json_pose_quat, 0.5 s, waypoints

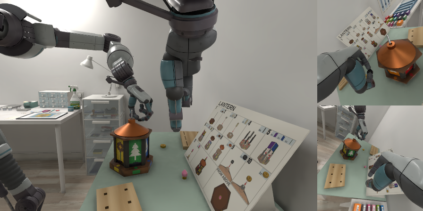R 718 -401 284, 0 0 -100, 26 97 0, 3, tips 22 41 153, 24 75 155, 9 54 93. L 633 47 157, 0 0 -100, -87 50 0, 6, tips 24 -38 133, 27 -73 135, 9 -56 78. Base. Camera 657 -726 371, 7 98 -18, 100 -7 2
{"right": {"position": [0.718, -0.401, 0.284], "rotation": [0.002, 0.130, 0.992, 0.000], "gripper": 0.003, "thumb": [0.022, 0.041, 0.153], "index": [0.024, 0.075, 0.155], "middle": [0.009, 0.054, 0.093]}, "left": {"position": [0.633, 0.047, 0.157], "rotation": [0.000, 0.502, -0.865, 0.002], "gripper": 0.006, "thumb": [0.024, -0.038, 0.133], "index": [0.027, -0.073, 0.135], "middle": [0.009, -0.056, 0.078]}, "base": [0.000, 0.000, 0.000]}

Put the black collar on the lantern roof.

{"right": {"position": [0.718, -0.401, 0.285], "rotation": [0.003, 0.130, 0.992, 0.000], "gripper": 0.005, "thumb": [0.021, 0.040, 0.153], "index": [0.024, 0.076, 0.155]}, "left": {"position": [0.605, -0.065, 0.246], "rotation": [0.006, 0.502, -0.865, 0.001], "gripper": 0.000, "thumb": [0.024, -0.042, 0.131], "index": [0.028, -0.070, 0.134], "middle": [0.009, -0.055, 0.079]}}
